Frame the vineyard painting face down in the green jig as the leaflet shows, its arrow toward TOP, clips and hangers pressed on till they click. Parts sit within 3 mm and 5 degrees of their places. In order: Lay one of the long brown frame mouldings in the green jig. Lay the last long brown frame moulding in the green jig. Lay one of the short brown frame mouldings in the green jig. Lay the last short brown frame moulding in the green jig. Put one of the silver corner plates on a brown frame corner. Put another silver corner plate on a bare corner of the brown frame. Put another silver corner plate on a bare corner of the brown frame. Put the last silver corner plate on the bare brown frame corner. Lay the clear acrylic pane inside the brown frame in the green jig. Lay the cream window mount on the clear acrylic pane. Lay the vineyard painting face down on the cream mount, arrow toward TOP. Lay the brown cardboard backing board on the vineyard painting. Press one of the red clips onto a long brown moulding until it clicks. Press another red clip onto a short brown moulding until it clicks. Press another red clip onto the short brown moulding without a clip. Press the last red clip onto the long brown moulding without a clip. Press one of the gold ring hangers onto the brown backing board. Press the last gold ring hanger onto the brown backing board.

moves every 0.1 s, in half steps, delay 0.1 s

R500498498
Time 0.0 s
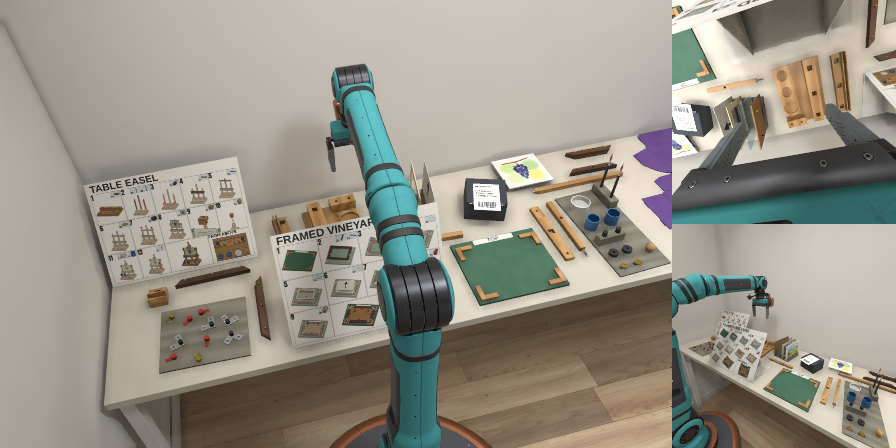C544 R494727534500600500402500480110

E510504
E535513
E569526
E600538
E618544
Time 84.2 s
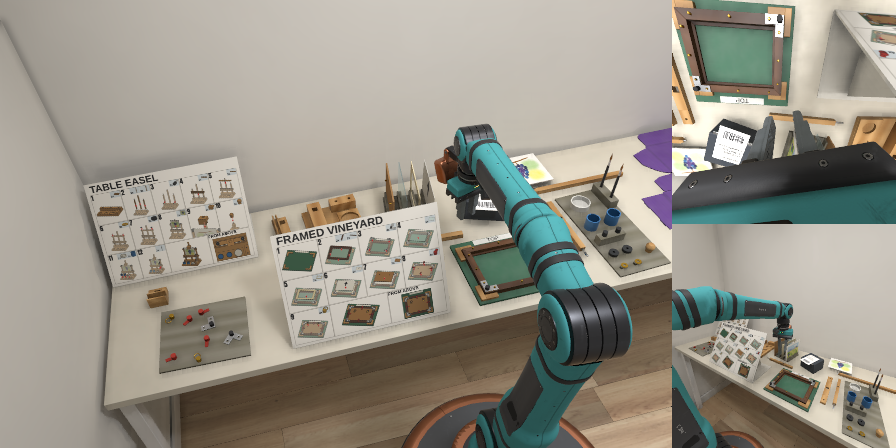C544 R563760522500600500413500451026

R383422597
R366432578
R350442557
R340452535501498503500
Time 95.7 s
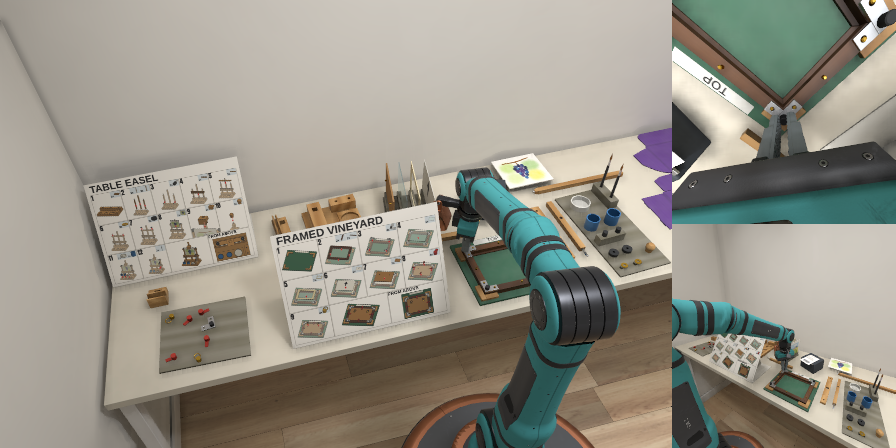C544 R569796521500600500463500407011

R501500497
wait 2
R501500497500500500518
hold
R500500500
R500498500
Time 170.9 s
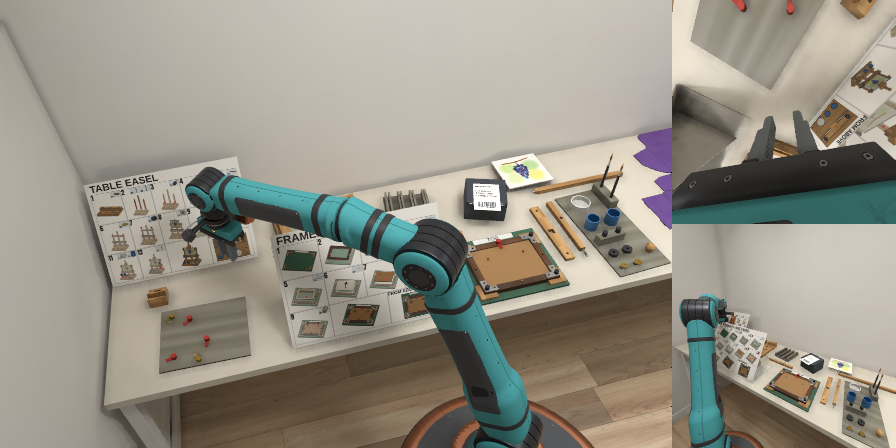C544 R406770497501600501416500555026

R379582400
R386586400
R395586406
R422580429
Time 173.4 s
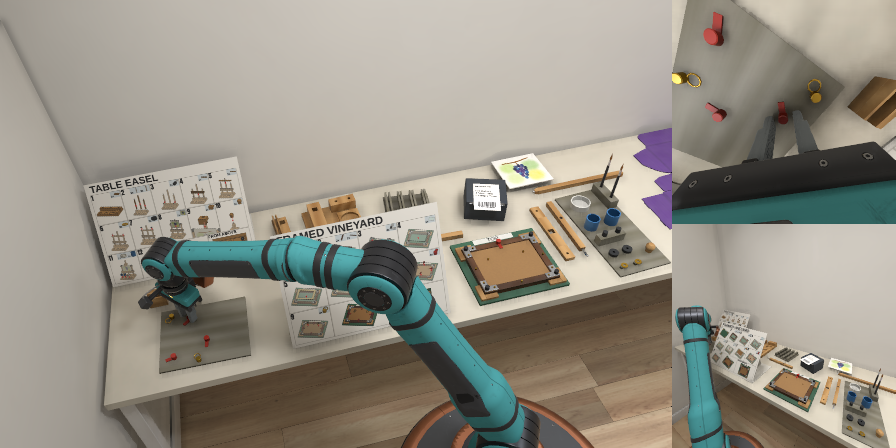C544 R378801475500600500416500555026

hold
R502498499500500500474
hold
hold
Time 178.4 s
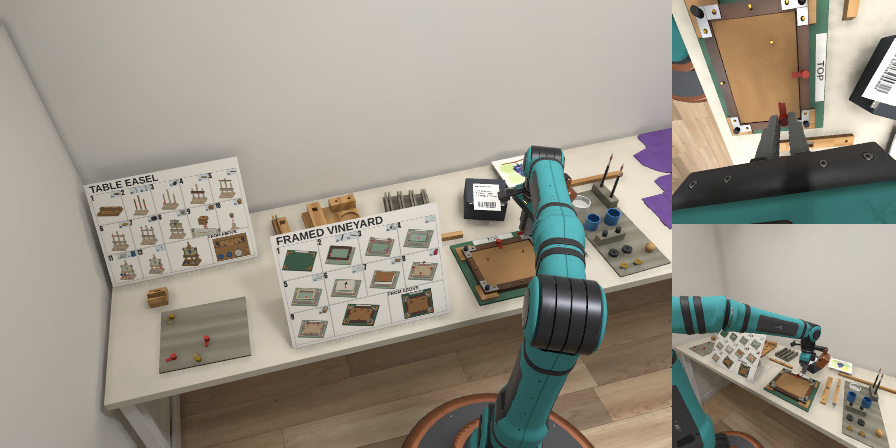C544 R609781518498600500467499594013

R567562477499504496500
R532544487
hold
hold
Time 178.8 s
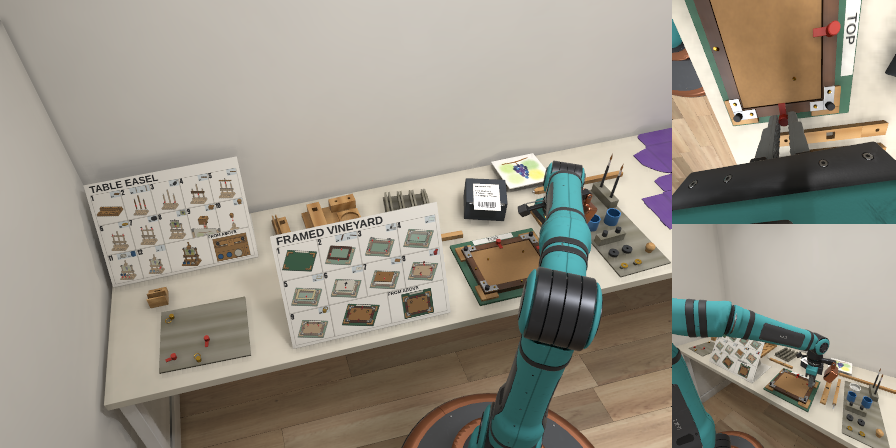C544 R621790514500600500469500595013

R501502498
hold
hold
hold
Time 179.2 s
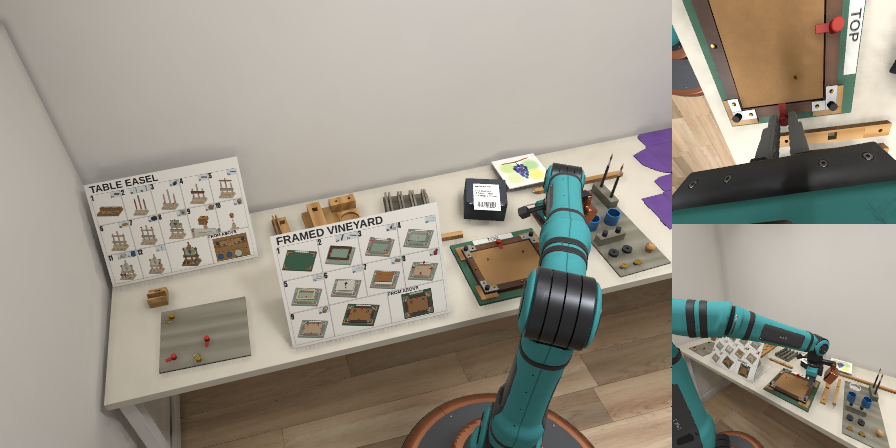C544 R621791514500600500469500595013

hold
R499498497
R497498497
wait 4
R500510500
R500522500500502500500
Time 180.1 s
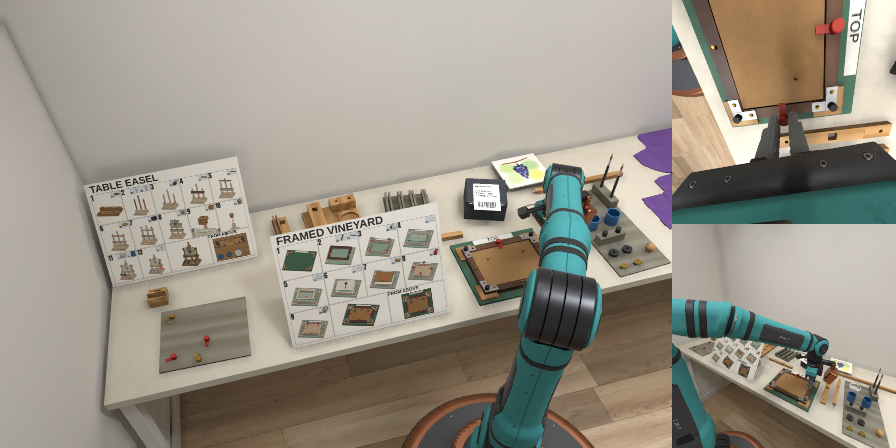C544 R621791514500600500469500595013

R500528500
R501526498
R499520497
R499516497
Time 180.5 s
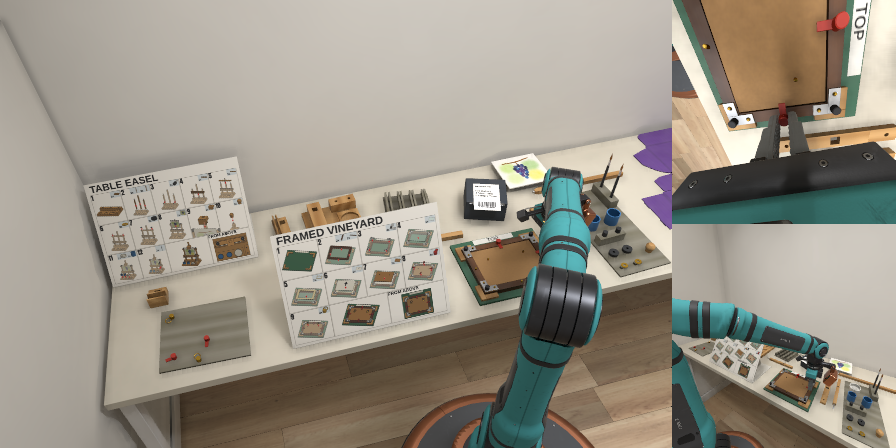C544 R621795514500600500470500595013

R499510497
hold
hold
hold
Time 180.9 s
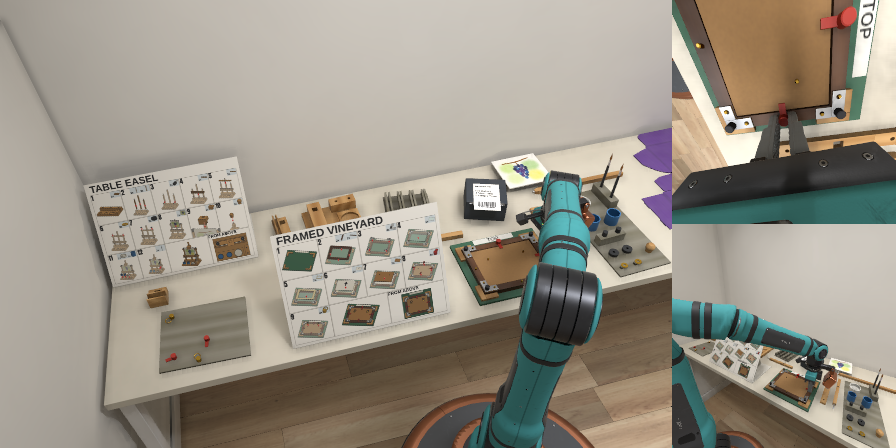C544 R621797514500600500470500595013

R501504498
R501510498
R501512498
R498510499
R498506499
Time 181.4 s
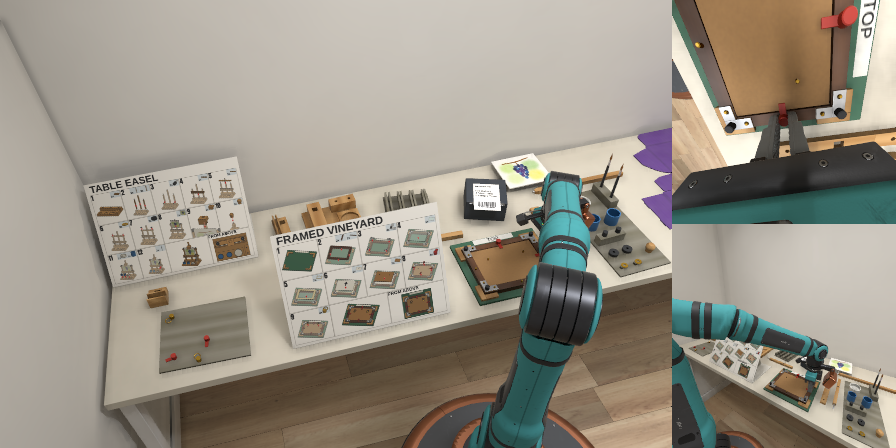C544 R621797514500600500470500595013

R498502499
hold
hold
R499500497
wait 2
R499500497500500500515
hold
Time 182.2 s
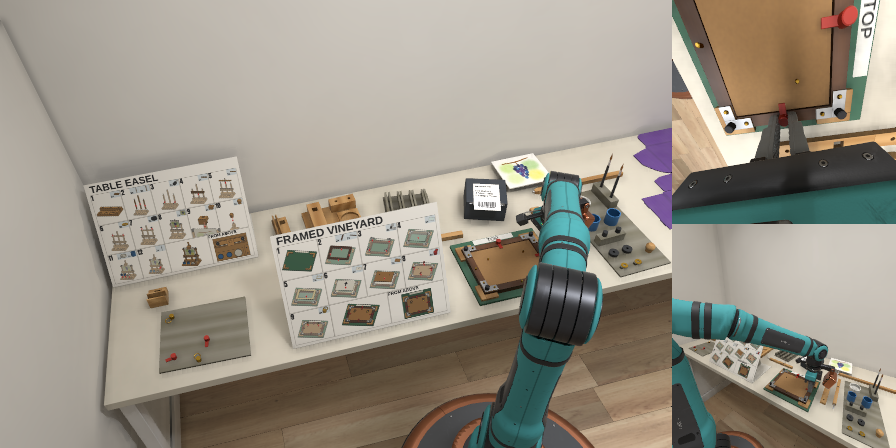C544 R621797514500600500470500595014

hold
hold
R500486500
R500462500
R482436505
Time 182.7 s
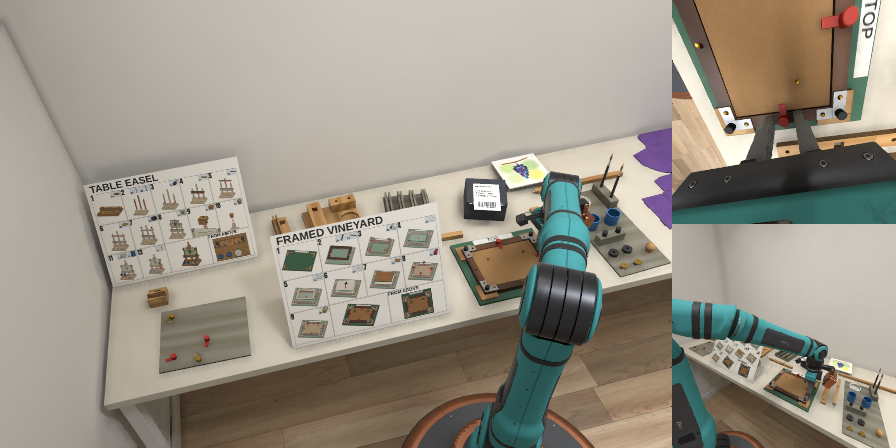C544 R621798514500600500470500595028

R452412514502500501503
R411406524
R377412537499498502495
R355424542499496502500
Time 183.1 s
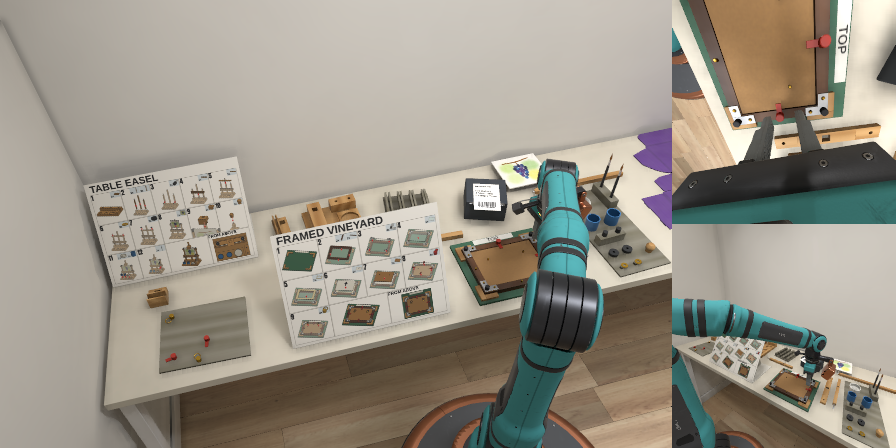C544 R615786516500600500470500595031

R343432546
R338434546
R336436545499498502500
R334438542
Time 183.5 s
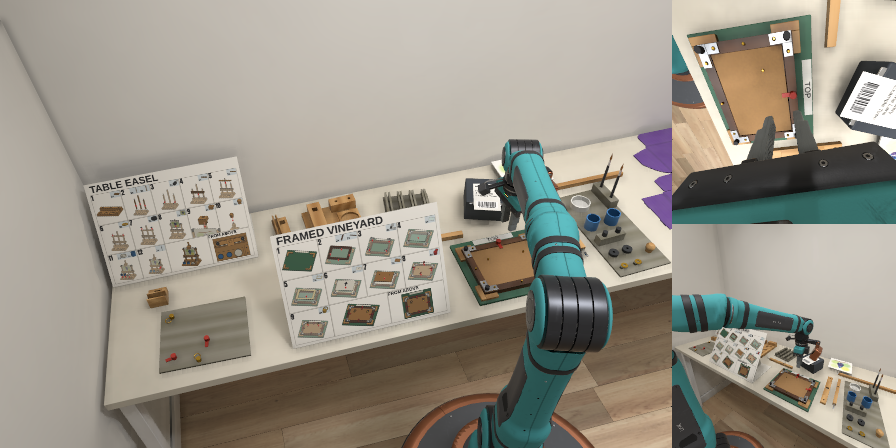C544 R592775523501600500468500595026

R333442539499496502500
R330446533
R328450528
R326454519501498503500
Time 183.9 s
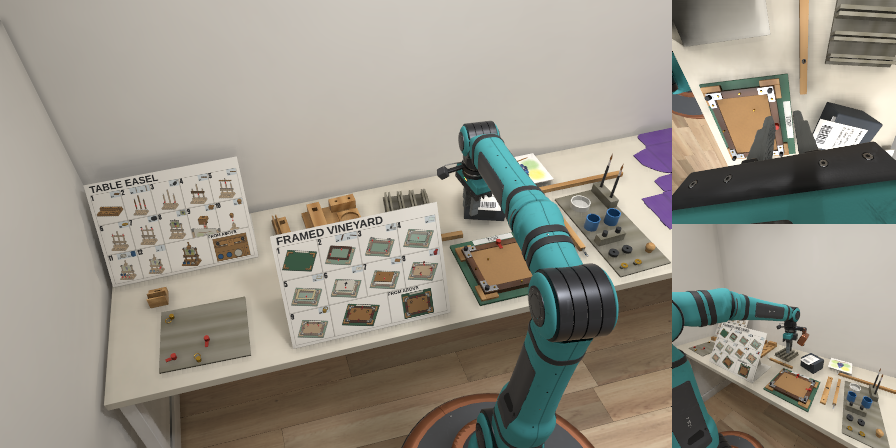C544 R567766530501600500467500594026

R323460514501498503500
R321464507501496503500
R321470502
R319474494
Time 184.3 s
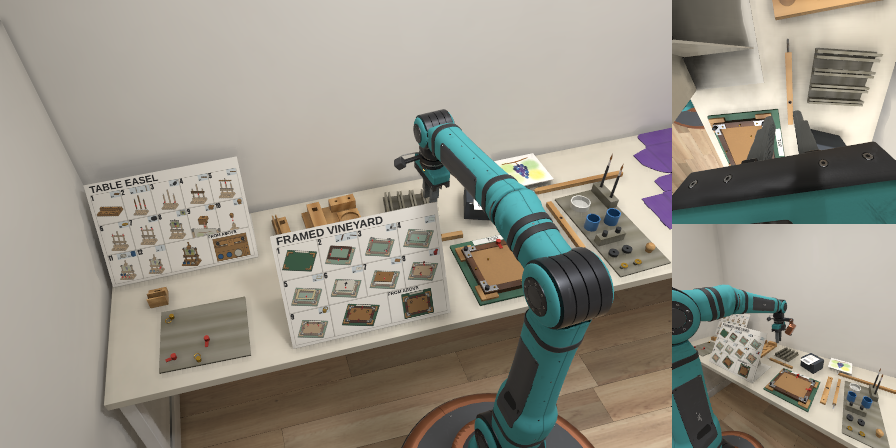C544 R539759533501600500466500594026

R319480486499498502500
R320484480
R321488476499496502500
R321492471
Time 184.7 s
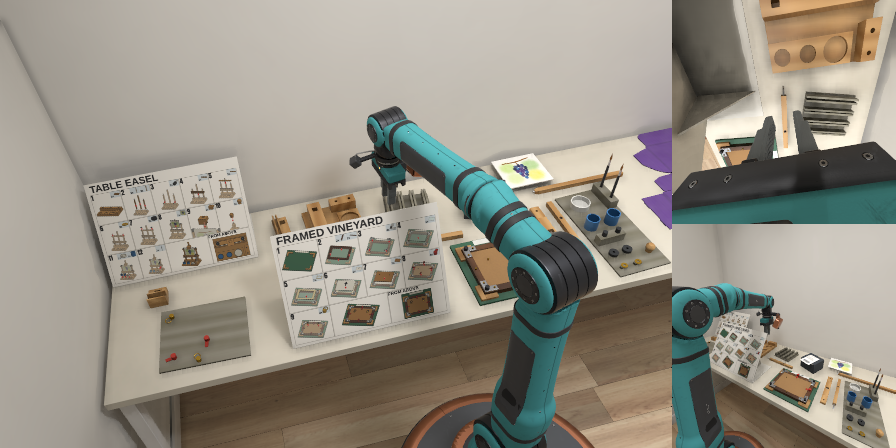C544 R511756532501600500465500594026

R322496466
R323498463499498502500
R323500463499498502500
R324500460499496502500
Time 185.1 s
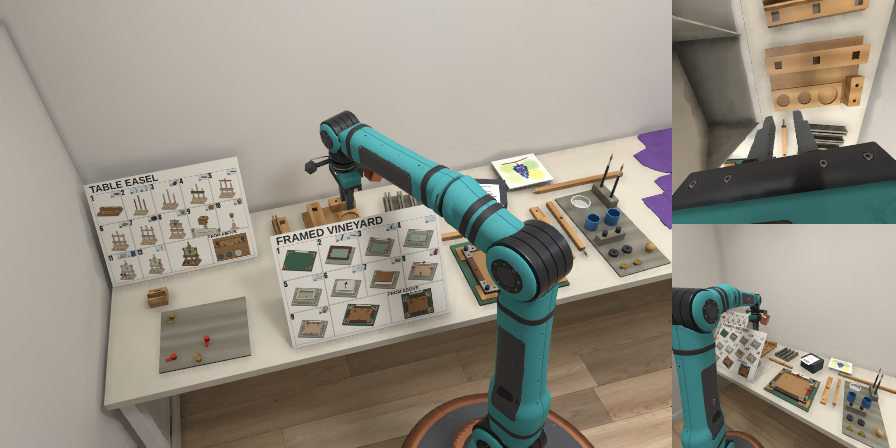C544 R487755528501600501463500593026

R324500462
R325504457499496502500
R327506453
R330514445499496502500
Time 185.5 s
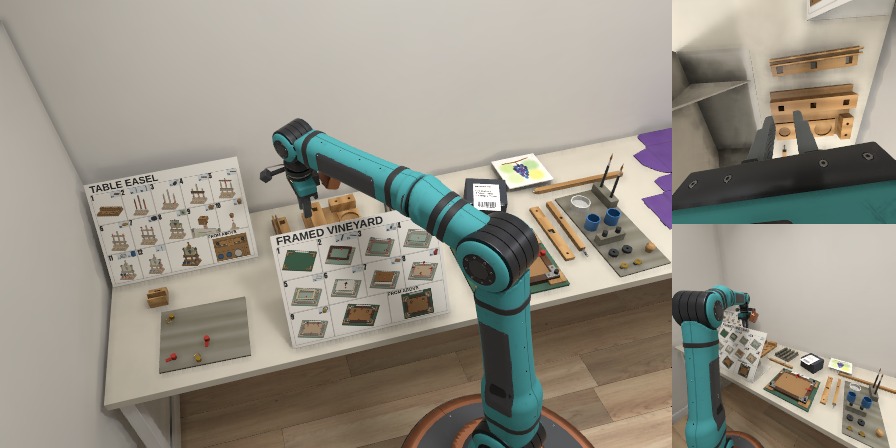C544 R456755521501600500462500592026

R334520435
R342530422499496502500
R349538411
R361548398499496502500
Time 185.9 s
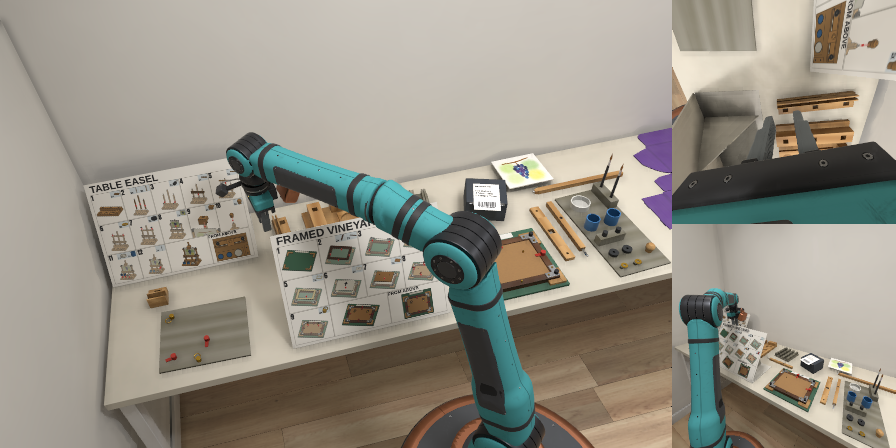C544 R430757512501600500460500592026

R375558388
R388568378499496502500
R404574368499496502500
R418582361499496502500
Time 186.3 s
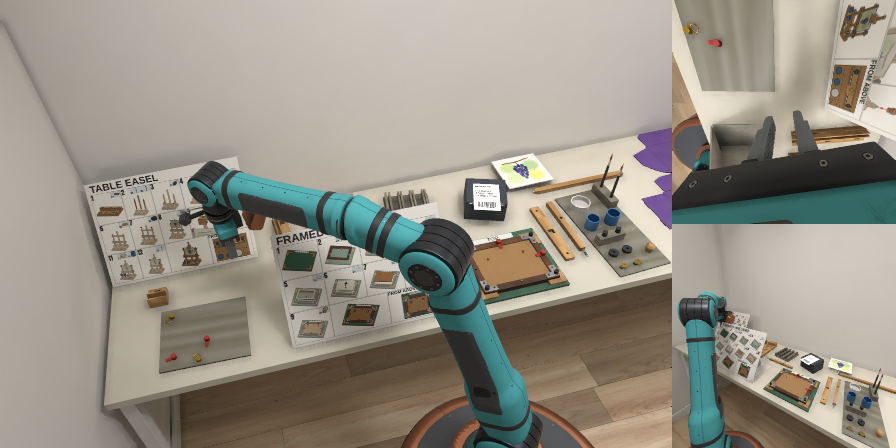C544 R411764498501600500459500591026

R434586357499496502500
R446590357499496502500
R456594359
R466590381
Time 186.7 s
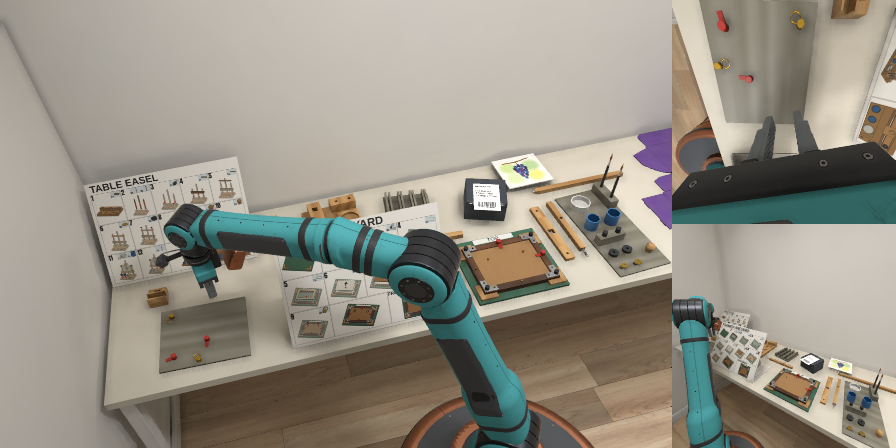C544 R397779474501600501456500590026

R480582414499498502500
R490562453
R497538479
hold
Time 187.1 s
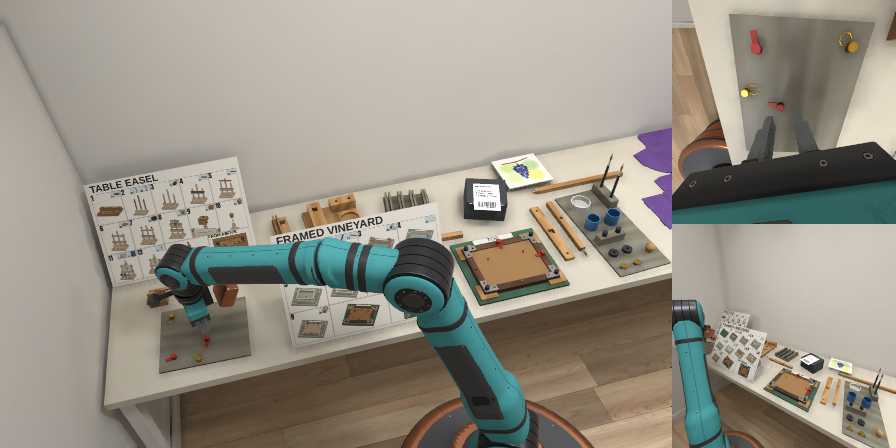C544 R392793459500600500455500590026

hold
hold
hold
hold
hold
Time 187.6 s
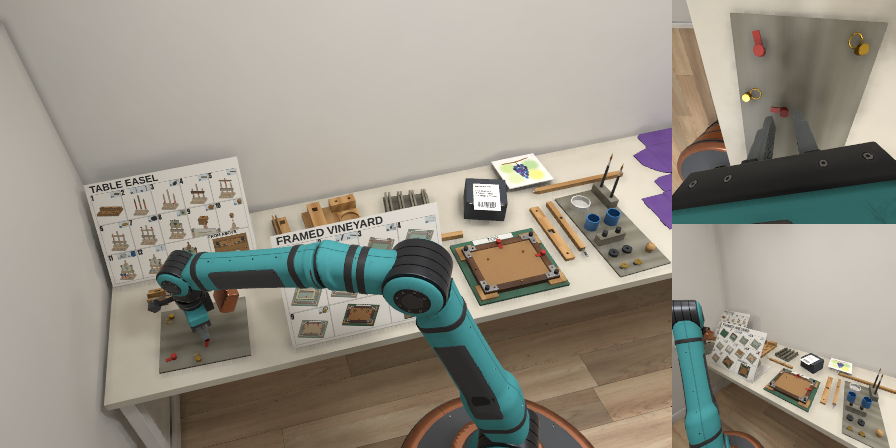C544 R392795458500600500455500589026

R503496499
R504496500
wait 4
R503512499
R503526499
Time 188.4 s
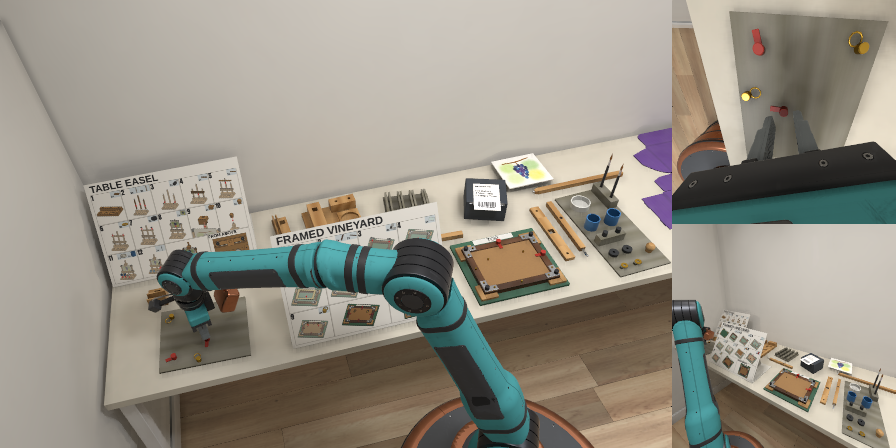C544 R392795458500600500455500589026

R503538499
R503538499
R503528499
hold
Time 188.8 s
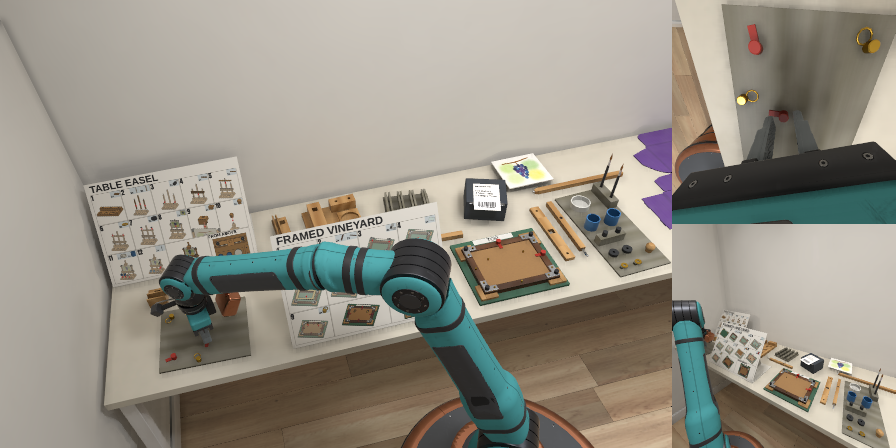C544 R392800458500600500455500589026

hold
hold
R503496499500500500474
hold
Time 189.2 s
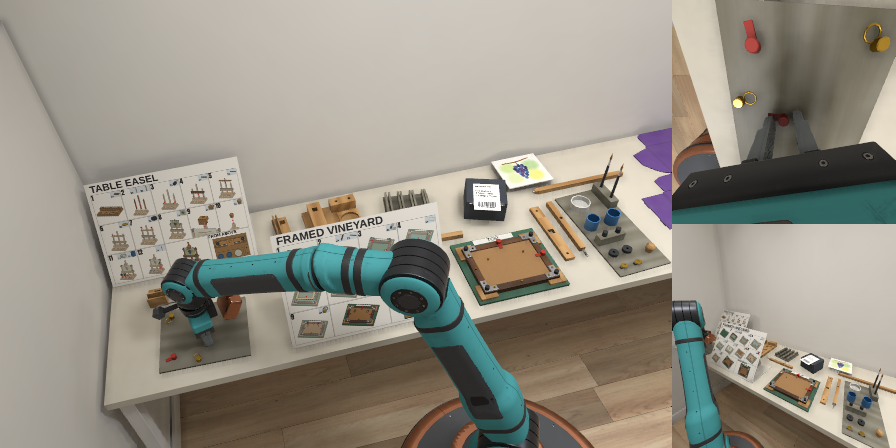C544 R393802458500600500455500589026

hold
hold
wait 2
R501476498
R504450502
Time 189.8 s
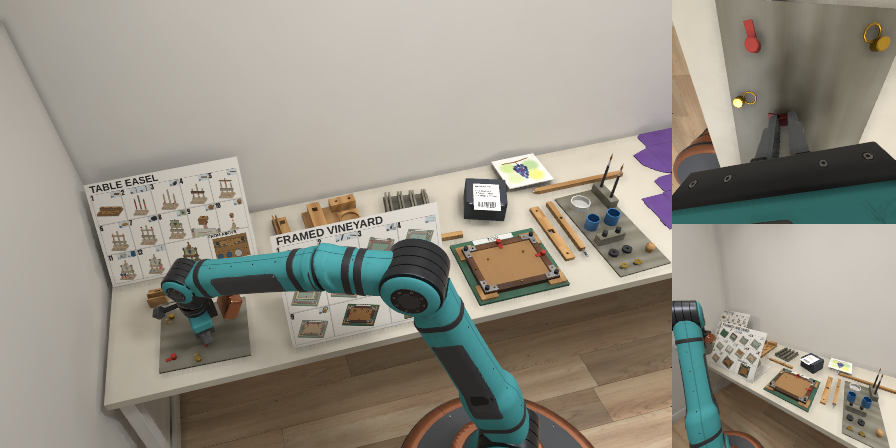C544 R393802458500600500455500589013

R514414521500494500500
R529390544500488500500
R544382576500482500500
R557384598500478500500
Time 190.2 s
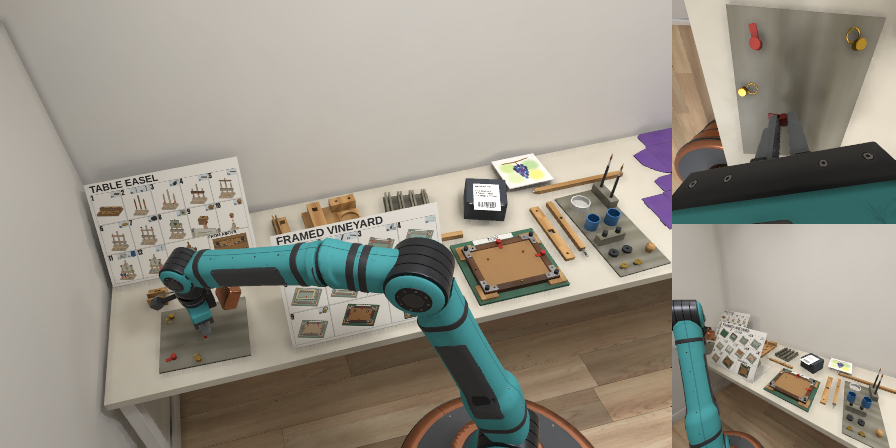C544 R394792461500600500453500588013

R565390613500474500500
R571392618500472500500
R575396619503470499500
R581398617503470500500
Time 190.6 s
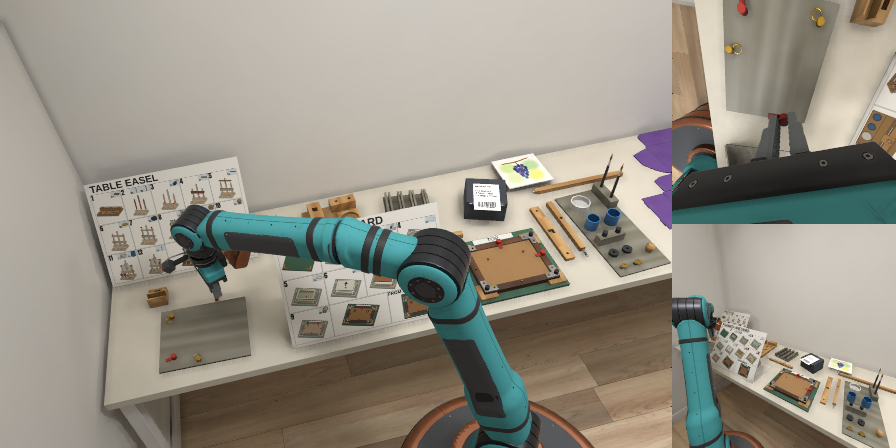C544 R403775477500600499442500581013

R591402614503470500500
R600406611501470498500
R610416604501468499500
R619422599501468499500
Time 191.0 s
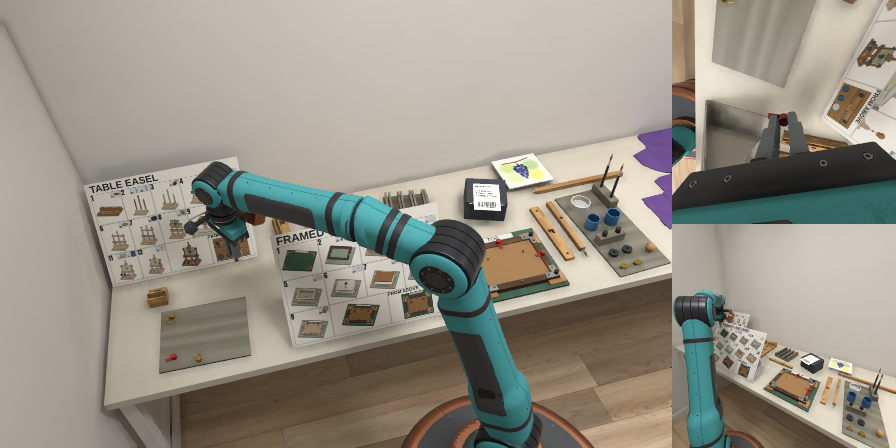C544 R416760495500600500429500571013

R630432592500468500500
R640440586500468500500
R648450578500468500500
R654458570502468499500
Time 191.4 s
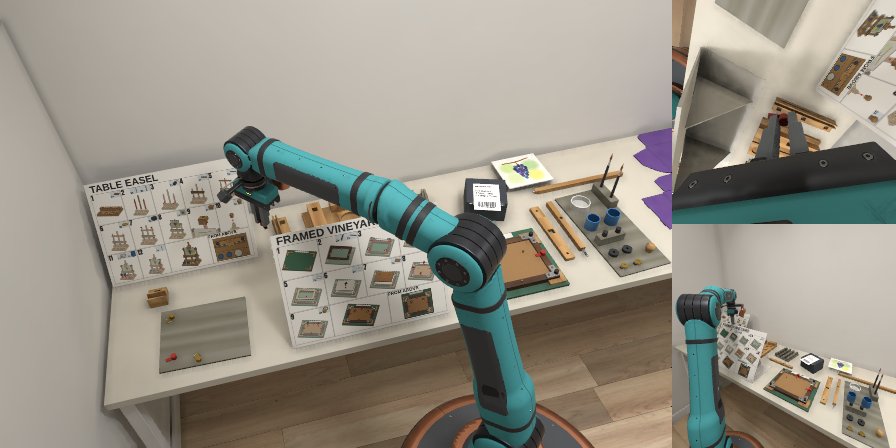C544 R435749511500600499418500557013

R660468562502468499500
R666476552502470499500
R670484545502470499500
R672490539502472499500
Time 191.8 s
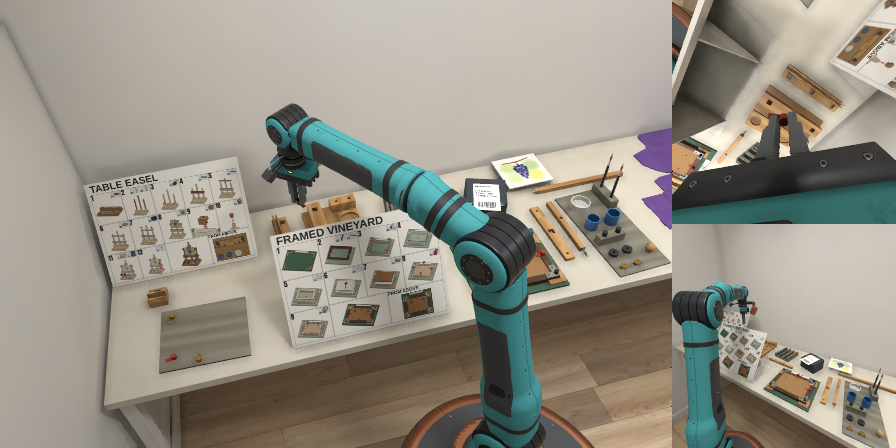C544 R460743522500600499409500542013

R673496536502470499500
R673498534502472499500
R673500534502472499500
R673500532501472498500
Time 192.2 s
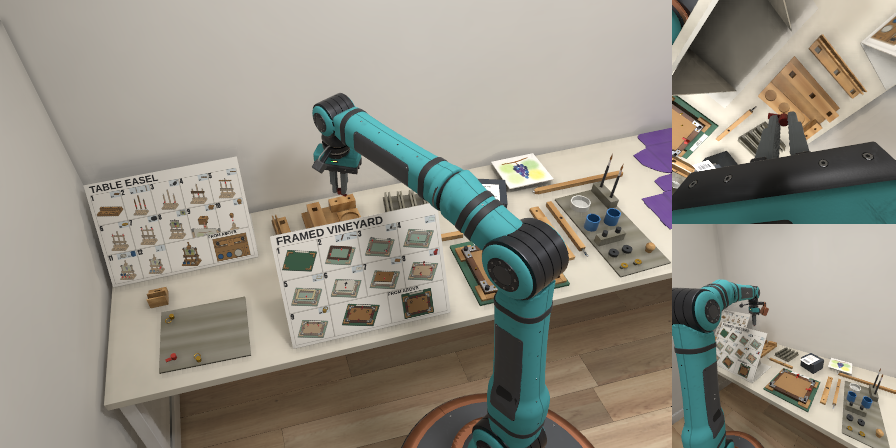C544 R483742527499600500404499529013

R674500530501470498500
R673504528502470498500
R673512521502468498500
R673522512500466498500
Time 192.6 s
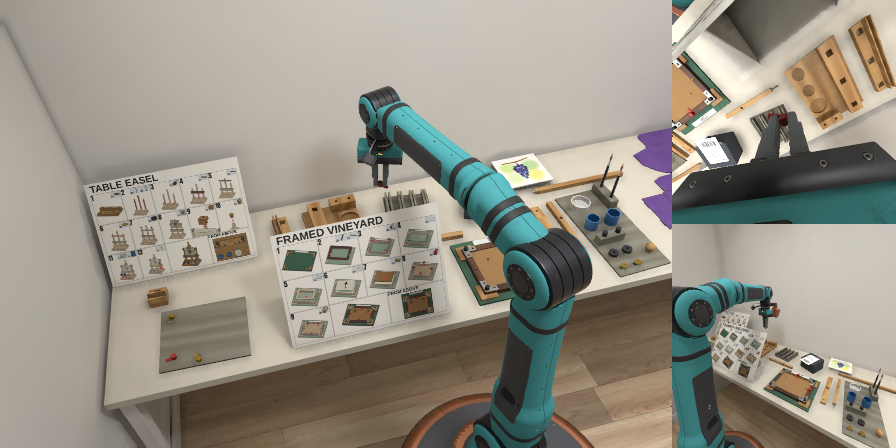C544 R513742533499600500401499512013

R670536495500462498500
R666550481500460498500
R655566464502458498500
R643580449502456498500
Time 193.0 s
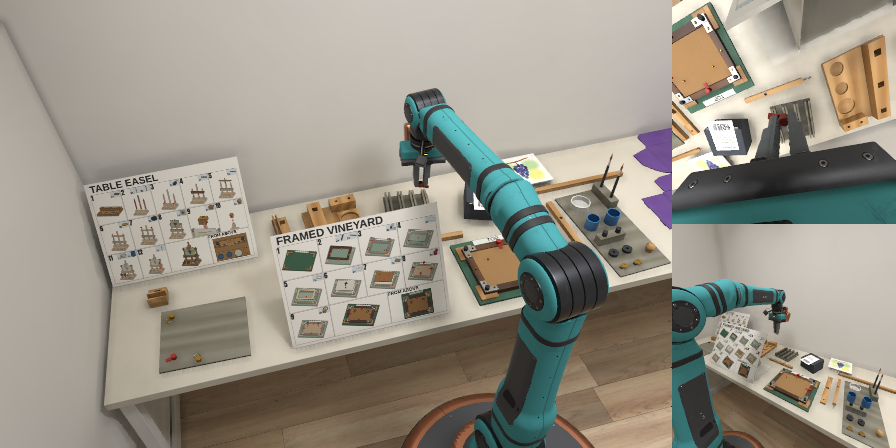C544 R539747534499600500400499492013

R625594430502454498500
R608604418500454498500
R589614406501456498500
R574618398501458498500
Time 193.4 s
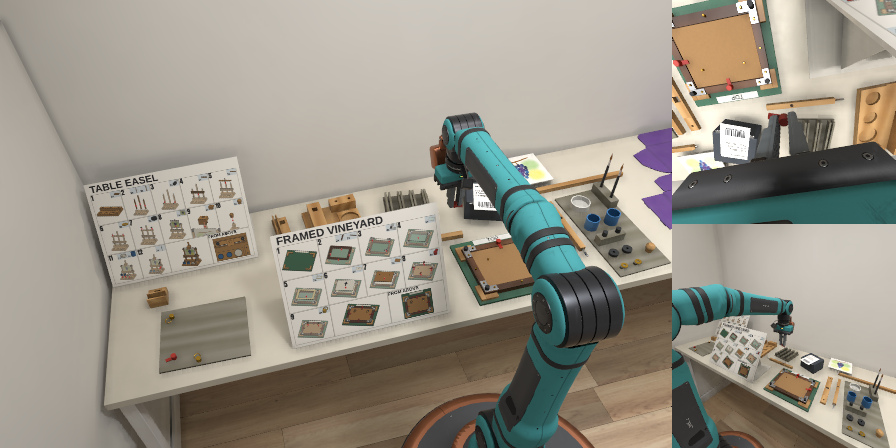C544 R560761525499600500405500468013

R557620396500460500500
R544618401500464500500
R529604425500474500500
R517584452
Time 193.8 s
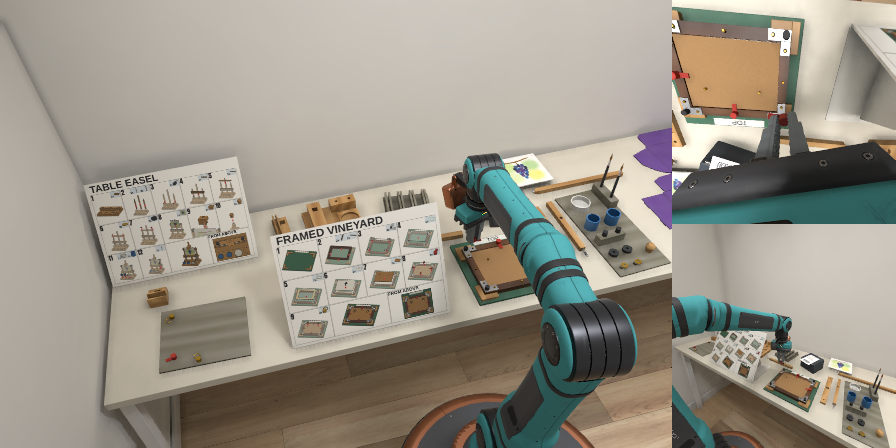C544 R571780509500600500415500448013

R508552477
hold
hold
hold
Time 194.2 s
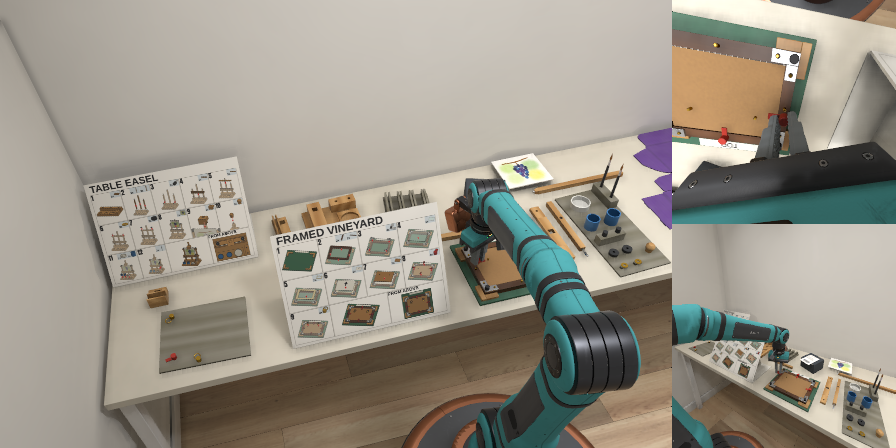C544 R573791504500600500418500443013

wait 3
R498498499
hold
hold
R498512499
R500522497
R500530497
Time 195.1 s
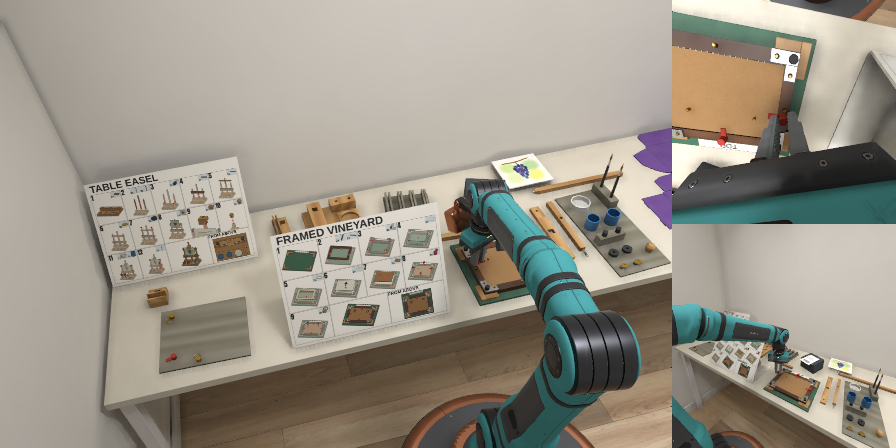C544 R573791504500600500418500443013

R500526497
R500522497
R500516497
R501510498
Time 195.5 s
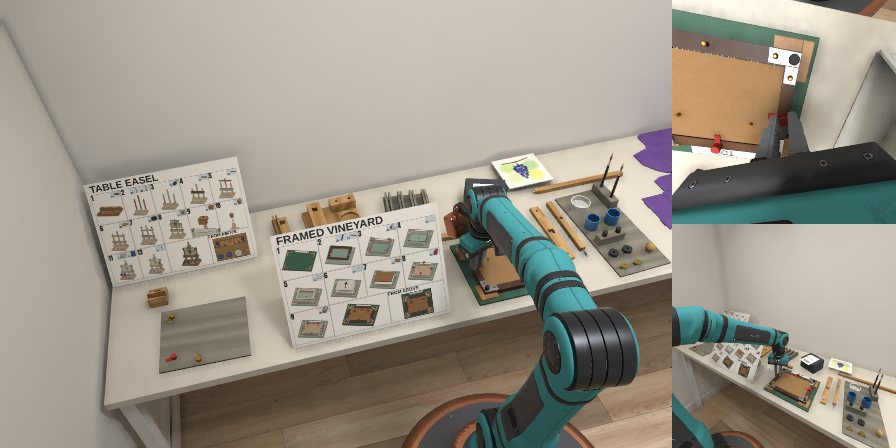C544 R572796503500600500418500443013

hold
hold
hold
R500504497
R500510497
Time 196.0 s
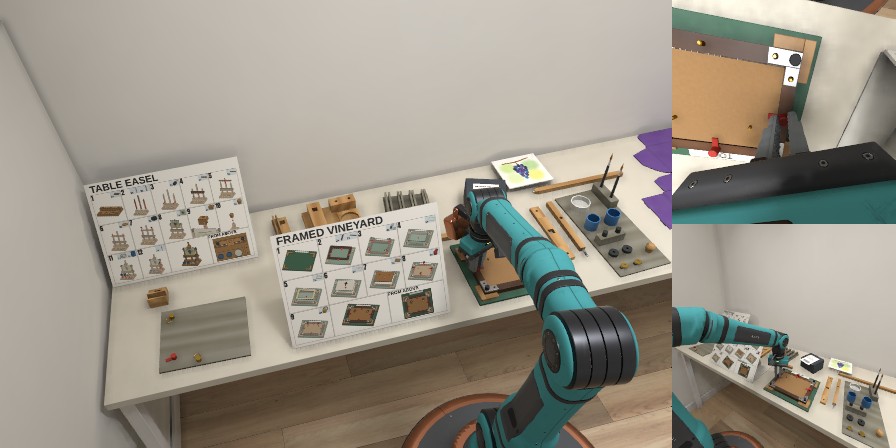C544 R573797503500600500418500443013

hold
R498510499
R498506499
R498500499
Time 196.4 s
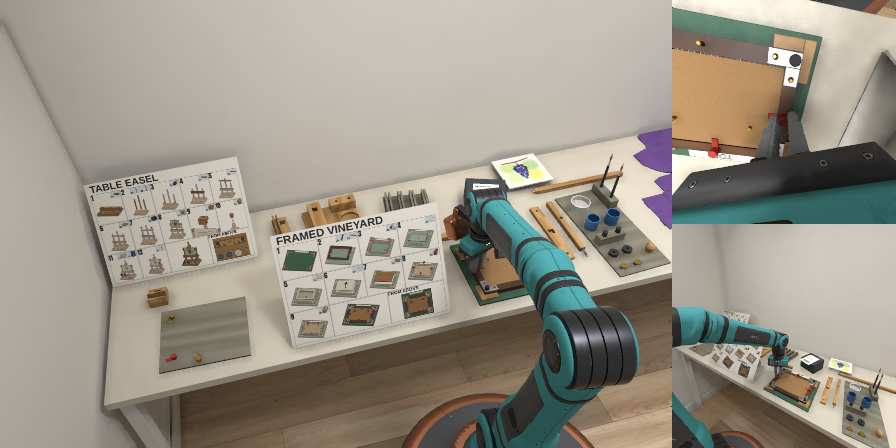C544 R573798503500600500418500443013

hold
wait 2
R498500499500500500515
hold
hold
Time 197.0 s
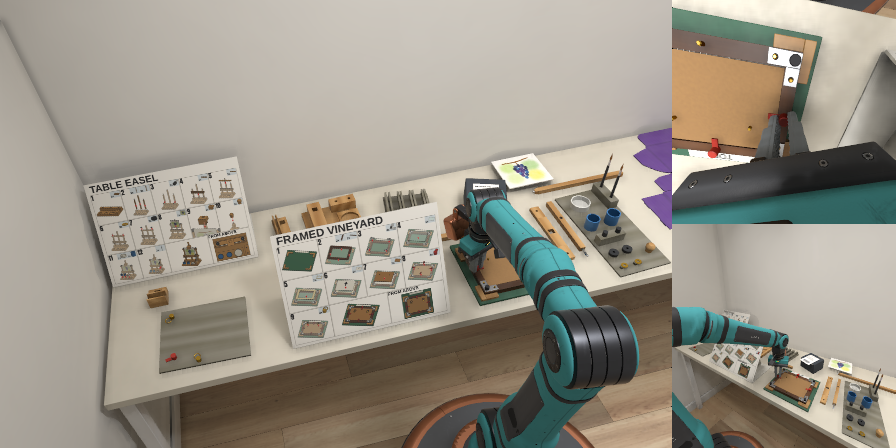C544 R573798503500600500418500443013

hold
R501494498
R501476498
R500450500
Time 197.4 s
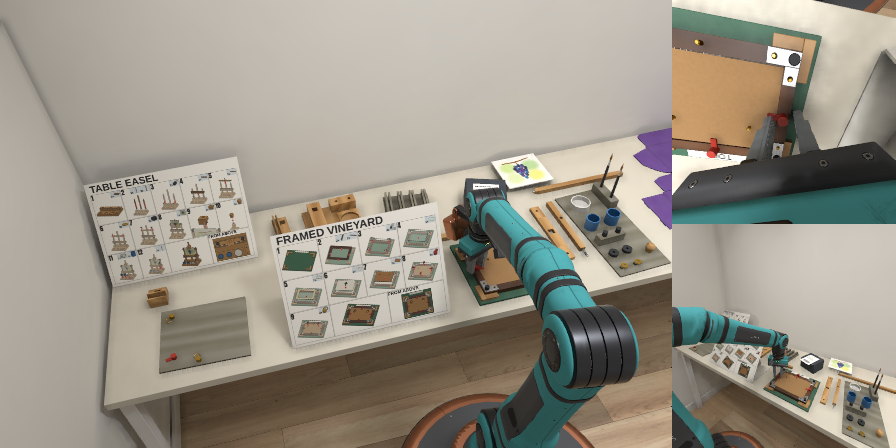C544 R572798504500600500418500443028

R495414518500500500503
R486384541
R474372569500500500495
R461370587
